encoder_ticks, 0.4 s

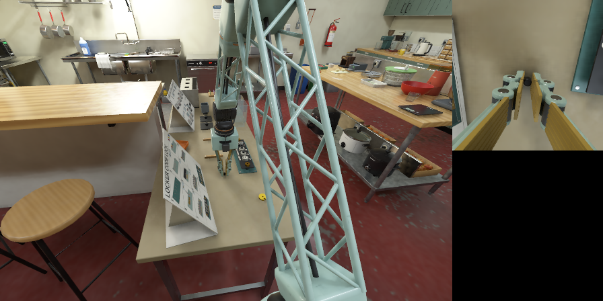R joints 17 36 117 0 27 6, 675 -195 25, 0 0 -100, -39 -92 0, 13. Torso joints 34. Base. Head -31 36. Camera 55 165 680, 69 -41 -59, -51 -86 0
2239,2459,3375,2048,2359,2116,13,34,0,0,2048,1697,2458

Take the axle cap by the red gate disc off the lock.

2240,2460,3374,2048,2359,2115,24,34,0,0,2048,1697,2458
